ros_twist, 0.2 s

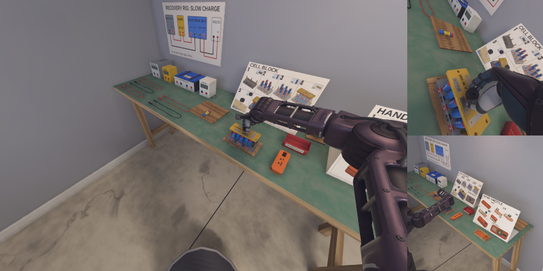R 645 -103 95, 0 0 -100, 100 5 0, 22, tips 11 22 104, 21 56 105, 5 57 105, -8 33 50, -18 33 45. Base. Camera 133 12 525, 70 12 -70, 17 -99 0

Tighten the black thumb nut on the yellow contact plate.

twist: {linear: {x: 0.000, y: 0.000, z: 0.000}, angular: {x: 0.01, y: 0.00, z: -1.90}}
gripper: {position: 0.007}
thumb: {thumb_x: -0.006, thumb_y: -0.047, thumb_z: 0.016}
index: {index_x: 0.000, index_y: 0.022, index_z: 0.008}
middle: {middle_x: 0.002, middle_y: 0.019, middle_z: 0.008}
ring: {ring_x: -0.002, ring_y: 0.000, ring_z: -0.005}
little: {little_x: 0.000, little_y: 0.000, little_z: 0.000}
cmd_vel: {linear: {x: 0.000, y: 0.000}, angular: {z: 0.00}}
